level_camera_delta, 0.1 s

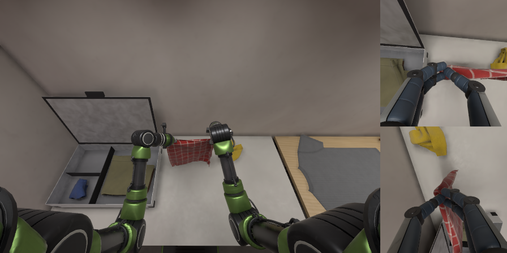R 127 689 439, 0 99 15, -9 15 -98, 0, tips 0 -6 146, 12 4 148, -12 5 148. L -120 689 433, 1 87 49, 100 0 -1, 0, tips 0 8 145, 12 -3 146, -12 -3 146. Base. Head 0 52. Camera 1012, 0 79 62, 100 0 0

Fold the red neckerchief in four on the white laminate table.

R501474506501500499500t500515493i500488494m500487494 L494475508504499500500t500486494i500510495m500508496 B500500500
